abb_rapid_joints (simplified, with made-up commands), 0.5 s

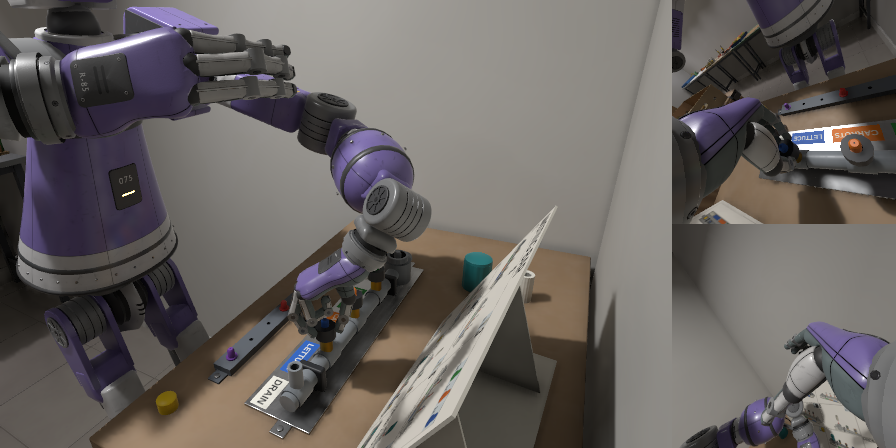R joints 38 57 -9 127 -88 35 -125, 416 -106 1316, 4 97 -24, 95 4 30, 96, tips 15 -12 123, 21 106 124, 4 106 125, -13 107 122. L joints 80 15 -87 61 110 -89 -108, 419 23 939, 0 -1 -100, 87 49 -1, 24, tips 15 -26 124, 24 -65 125, 5 -66 125, -10 -43 56. Torso joints 529. Base. Camera 712 -427 1356, -46 78 -42, 87 49 -4
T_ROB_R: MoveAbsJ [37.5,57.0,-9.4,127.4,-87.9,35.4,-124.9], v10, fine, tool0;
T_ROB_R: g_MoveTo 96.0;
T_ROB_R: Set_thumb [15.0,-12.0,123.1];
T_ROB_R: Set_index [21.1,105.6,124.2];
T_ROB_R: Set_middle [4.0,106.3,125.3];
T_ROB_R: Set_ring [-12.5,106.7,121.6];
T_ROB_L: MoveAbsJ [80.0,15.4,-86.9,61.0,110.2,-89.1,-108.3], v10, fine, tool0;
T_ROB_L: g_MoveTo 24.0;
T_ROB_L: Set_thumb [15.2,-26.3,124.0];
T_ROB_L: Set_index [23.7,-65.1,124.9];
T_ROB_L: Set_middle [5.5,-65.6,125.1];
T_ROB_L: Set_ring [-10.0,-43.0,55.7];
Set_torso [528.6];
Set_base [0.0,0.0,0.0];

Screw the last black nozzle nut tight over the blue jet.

T_ROB_R: MoveAbsJ [37.4,56.9,-9.4,127.4,-87.9,35.3,-125.0], v10, fine, tool0;
T_ROB_L: MoveAbsJ [83.7,2.0,-95.4,49.3,102.4,-105.5,-144.8], v150, fine, tool0;
T_ROB_L: g_MoveTo 9.0;
T_ROB_L: Set_thumb [14.6,-36.3,122.0];
T_ROB_L: Set_index [22.7,-60.2,123.9];
T_ROB_L: Set_middle [5.5,-61.4,124.1];
T_ROB_L: Set_ring [-9.9,-42.2,56.3];
